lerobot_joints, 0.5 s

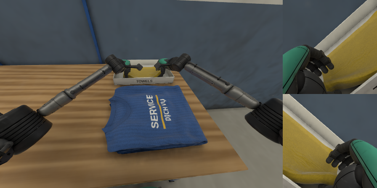R joints 82 42 -63 83 39 -48 38, 752 -192 47, 35 5 -93, 92 13 36, 42, tips 15 18 124, 21 76 125, 4 76 125, -13 76 121, -28 78 109. L joints 81 17 -61 75 23 -58 46, 749 16 43, 35 -6 -94, -92 17 -35, 43, tips 15 -18 124, 21 -76 125, 4 -75 125, -12 -76 122, -28 -78 109. Torso joints 137. Base. Head -6 28. Camera 210 -9 375, 72 -9 -69, -10 -99 3
{"right_j1.pos": 81.8, "right_j2.pos": 42.3, "right_j3.pos": -63.1, "right_j4.pos": 83.3, "right_j5.pos": 39.3, "right_j6.pos": -47.6, "right_j7.pos": 38.3, "right_grip.pos": 44, "right_thumb_x.pos": 15.2, "right_thumb_y.pos": 18.2, "right_thumb_z.pos": 124.2, "right_index_x.pos": 21.0, "right_index_y.pos": 75.6, "right_index_z.pos": 125.0, "right_middle_x.pos": 4.3, "right_middle_y.pos": 75.6, "right_middle_z.pos": 125.2, "right_ring_x.pos": -12.6, "right_ring_y.pos": 75.9, "right_ring_z.pos": 121.3, "right_little_x.pos": -27.9, "right_little_y.pos": 77.9, "right_little_z.pos": 108.9, "left_j1.pos": 81.1, "left_j2.pos": 17.5, "left_j3.pos": -61.4, "left_j4.pos": 75.1, "left_j5.pos": 22.9, "left_j6.pos": -57.8, "left_j7.pos": 45.5, "left_grip.pos": 45, "left_thumb_x.pos": 14.8, "left_thumb_y.pos": -17.7, "left_thumb_z.pos": 124.4, "left_index_x.pos": 21.2, "left_index_y.pos": -75.6, "left_index_z.pos": 125.4, "left_middle_x.pos": 4.2, "left_middle_y.pos": -75.3, "left_middle_z.pos": 125.2, "left_ring_x.pos": -12.4, "left_ring_y.pos": -75.9, "left_ring_z.pos": 121.9, "left_little_x.pos": -27.6, "left_little_y.pos": -77.6, "left_little_z.pos": 109.4, "t1.pos": 136.5, "forward.pos": 0.0, "left.pos": 0.0, "turn_left.pos": 0.0, "pan.pos": -6.0, "tilt.pos": 27.9}

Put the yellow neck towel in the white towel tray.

{"right_j1.pos": 84.4, "right_j2.pos": 43.3, "right_j3.pos": -61.6, "right_j4.pos": 86.0, "right_j5.pos": 42.5, "right_j6.pos": -52.5, "right_j7.pos": 36.8, "right_grip.pos": 44, "right_thumb_x.pos": 15.0, "right_thumb_y.pos": 18.0, "right_thumb_z.pos": 124.3, "right_index_x.pos": 21.1, "right_index_y.pos": 76.1, "right_index_z.pos": 125.2, "right_middle_x.pos": 4.3, "right_middle_y.pos": 75.6, "right_middle_z.pos": 125.3, "right_ring_x.pos": -12.6, "right_ring_y.pos": 75.7, "right_ring_z.pos": 121.2, "right_little_x.pos": -27.9, "right_little_y.pos": 78.0, "right_little_z.pos": 108.9, "left_j1.pos": 83.5, "left_j2.pos": 17.7, "left_j3.pos": -59.5, "left_j4.pos": 77.7, "left_j5.pos": 25.7, "left_j6.pos": -62.7, "left_j7.pos": 43.8, "left_grip.pos": 45, "left_thumb_x.pos": 14.6, "left_thumb_y.pos": -17.4, "left_thumb_z.pos": 124.3, "left_index_x.pos": 21.2, "left_index_y.pos": -75.6, "left_index_z.pos": 125.4, "left_middle_x.pos": 4.1, "left_middle_y.pos": -75.6, "left_middle_z.pos": 125.3, "left_ring_x.pos": -12.4, "left_ring_y.pos": -76.0, "left_ring_z.pos": 121.9, "left_little_x.pos": -27.6, "left_little_y.pos": -77.8, "left_little_z.pos": 109.4, "t1.pos": 136.6, "forward.pos": 0.1, "left.pos": 0.0, "turn_left.pos": 0.0, "pan.pos": -5.9, "tilt.pos": 28.1}
